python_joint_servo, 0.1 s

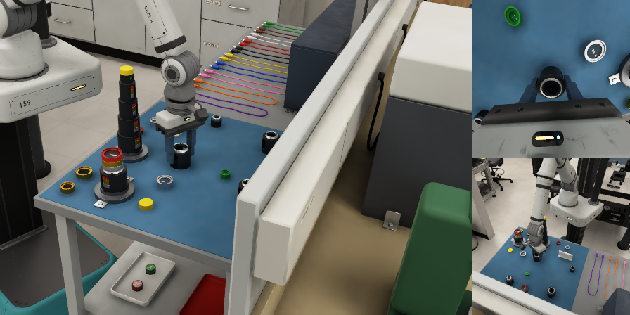R joints -18 42 110 0 28 22, 542 157 30, 1 0 -100, -7 -100 0, 51. Torso joints 544. Base. Camera 1400 -607 732, -56 64 -52, 72 69 6
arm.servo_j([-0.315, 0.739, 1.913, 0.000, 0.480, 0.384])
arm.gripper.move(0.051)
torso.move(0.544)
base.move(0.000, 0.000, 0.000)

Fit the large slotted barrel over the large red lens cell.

arm.servo_j([-0.314, 0.731, 1.914, 0.000, 0.487, 0.383])
arm.gripper.move(0.040)
